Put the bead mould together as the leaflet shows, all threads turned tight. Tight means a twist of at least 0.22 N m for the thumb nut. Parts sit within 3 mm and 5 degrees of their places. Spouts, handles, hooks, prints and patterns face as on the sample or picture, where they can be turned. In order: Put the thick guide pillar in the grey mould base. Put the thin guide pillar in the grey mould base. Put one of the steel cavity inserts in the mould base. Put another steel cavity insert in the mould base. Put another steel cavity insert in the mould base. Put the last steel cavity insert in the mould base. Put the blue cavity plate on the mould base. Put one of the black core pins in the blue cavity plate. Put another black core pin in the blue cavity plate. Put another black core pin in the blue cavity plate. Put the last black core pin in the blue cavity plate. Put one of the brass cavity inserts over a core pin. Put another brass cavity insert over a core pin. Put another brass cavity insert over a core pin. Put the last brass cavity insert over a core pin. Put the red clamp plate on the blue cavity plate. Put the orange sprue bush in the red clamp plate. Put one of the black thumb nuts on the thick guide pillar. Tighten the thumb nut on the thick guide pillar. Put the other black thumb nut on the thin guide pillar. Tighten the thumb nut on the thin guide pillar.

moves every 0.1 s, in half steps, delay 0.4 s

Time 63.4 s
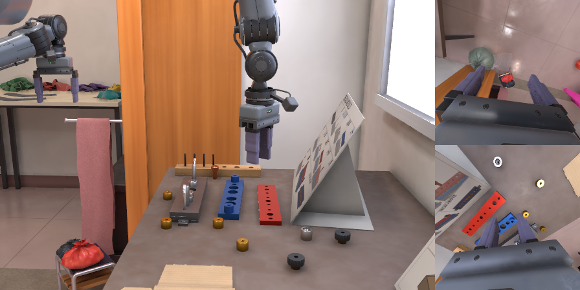C515 R524576510500600501436500423040e507435489 L379557603500600500400500495094e326532537

R524486482500536500500
R524484482498536499500
R525484483500534500500
R525484483500534500500
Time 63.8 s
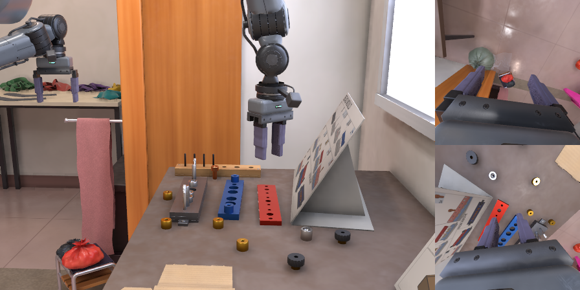C515 R529573506500600500417500444040e506434485 L379557603500600500400500495094e326532537

R524484482500536500500
R524486482500536500500
R524488482500534500500
R523490484500534500500
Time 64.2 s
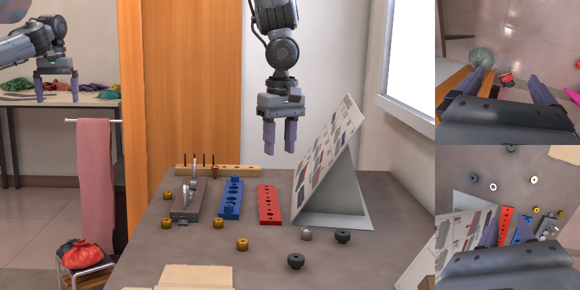C515 R535569502500600500404500471040e505432481 L379557603500600500400500495094e326532537

R521494485500532500500
R519496486500528500500
R517498489500522500500
R514512490500520500500
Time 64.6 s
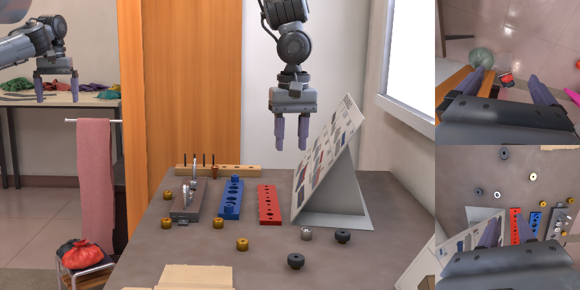C515 R540566498500600500400500495040e504431479 L379557603500600500400500495094e326532537

R514536490500520500500
R514560490500520500500
R517584489500524500500
R514600490500522500500
